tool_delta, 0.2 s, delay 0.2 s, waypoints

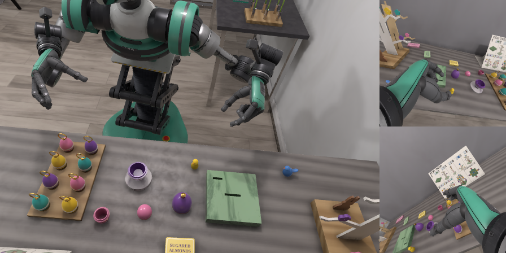R -297 500 516, 78 33 -53, -56 -2 -83, 96, tips 15 -12 123, 21 106 124, 4 106 125, -13 107 122, -28 104 102. L 168 546 496, -70 67 -26, -33 3 94, 30, tips 15 -15 124, 15 -76 125, 6 -44 74, -10 -40 66, -21 -39 60. Camera 750, 7 77 63, 100 -9 0

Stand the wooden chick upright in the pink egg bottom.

R500500500 L472485553497488501496t500495500i500503500m500500500r500500500l500500499
